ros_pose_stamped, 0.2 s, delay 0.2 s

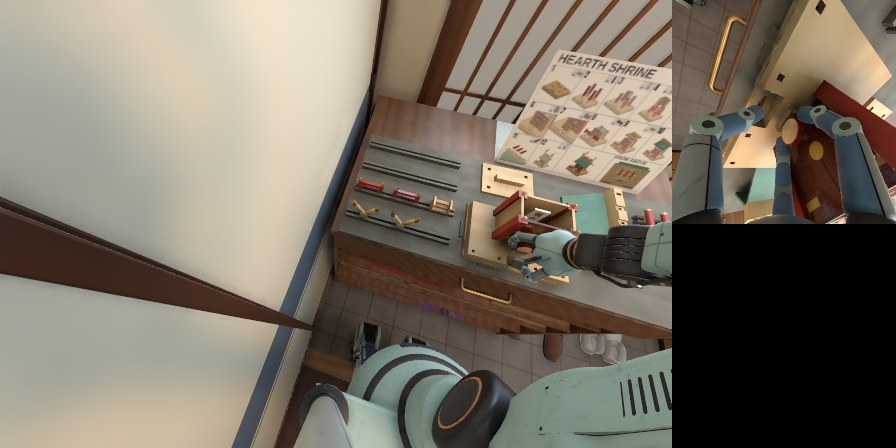R 348 -161 67, 34 0 -94, 94 0 34, 42, tips 0 -35 147, 24 12 148, -23 11 148. Base. Camera 30 228 641, 40 12 -91, 30 -95 0
pose: {position: {x: 0.3476, y: -0.1610, z: 0.0670}, orientation: {x: 0.696, y: 0.698, z: 0.122, w: 0.120}}
gripper: {position: 0.0425}
thumb: {thumb_x: 0.0000, thumb_y: -0.0351, thumb_z: 0.1470}
index: {index_x: 0.0244, index_y: 0.0122, index_z: 0.1485}
middle: {middle_x: -0.0226, middle_y: 0.0114, middle_z: 0.1482}
base: {forward: 0.0000, left: 0.0000, turn_left: 0.000}

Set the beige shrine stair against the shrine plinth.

pose: {position: {x: 0.3477, y: -0.1611, z: 0.0671}, orientation: {x: 0.696, y: 0.698, z: 0.122, w: 0.120}}
gripper: {position: 0.0451}
thumb: {thumb_x: 0.0000, thumb_y: -0.0298, thumb_z: 0.1469}
index: {index_x: 0.0271, index_y: 0.0147, index_z: 0.1473}
middle: {middle_x: -0.0268, middle_y: 0.0155, middle_z: 0.1472}
base: {forward: 0.0000, left: -0.0001, turn_left: 0.000}
